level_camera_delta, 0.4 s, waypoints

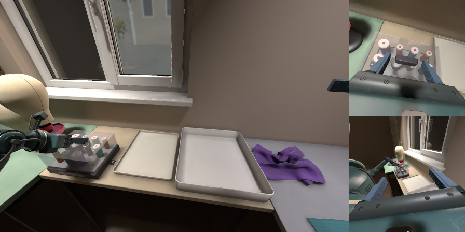R 251 63 143, -87 7 49, 48 -17 86, 110. L -439 348 397, 11 64 76, 99 0 -14, 82. Base. Camera 492, 0 50 87, 100 0 0

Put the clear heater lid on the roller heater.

R500500500 L496445464500500500500 B500500500
